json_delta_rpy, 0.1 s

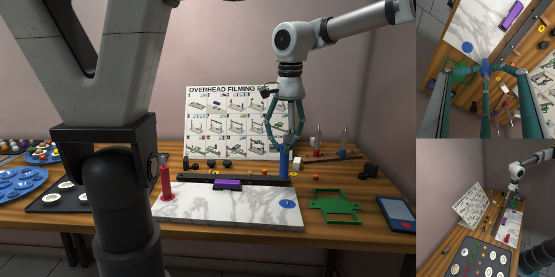R 353 -326 949, 2 1 -100, 100 9 2, 20, tips 0 -16 199, 14 9 200, -15 9 199. Base. Camera -368 -224 1253, 92 15 -35, 14 -99 -5

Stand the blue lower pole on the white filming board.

{"arm": {"position": {"x": -19.3, "y": -0.8, "z": -0.3}, "rotation": {"roll": 0.0, "pitch": -0.1, "yaw": 4.2}, "grip": 0.03}}
